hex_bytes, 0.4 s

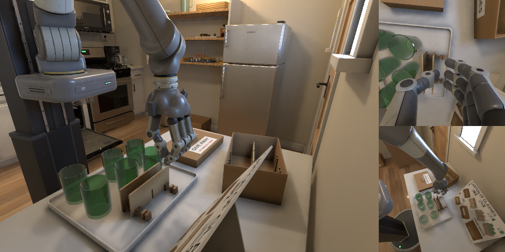R -52 270 499, 3 100 -1, 87 -3 -50, 9, tips 0 -17 176, 30 15 178, 0 15 178, -30 15 178. Base. Camera 421, 1 36 93, 100 -1 0

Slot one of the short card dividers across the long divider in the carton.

6876EA8F8843804846F04800800800800800800800800800800800800800800800
